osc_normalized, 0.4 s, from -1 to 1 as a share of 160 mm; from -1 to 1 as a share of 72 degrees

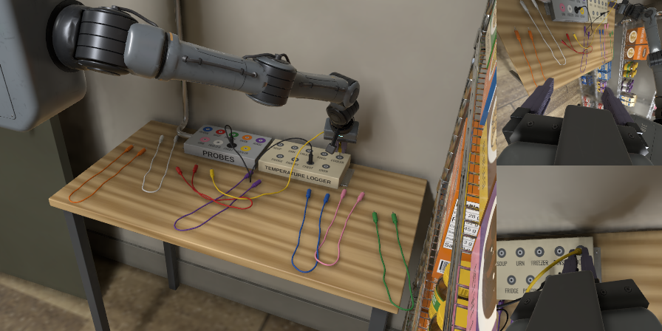R 639 -573 84, 49 6 -87, 12 -99 -1, 12. L 350 145 372, 3 -73 -68, -32 -65 69, 94. Base. Camera -647 -811 844, 77 33 -54, 39 -92 0

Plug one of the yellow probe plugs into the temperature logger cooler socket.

[0.003, -0.001, -0.006, 0.000, 0.000, 0.000, 0.98, 0.000, 0.000, 0.000, 0.000, 0.000, 0.000, -1.00, 0.000, 0.000, 0.000]
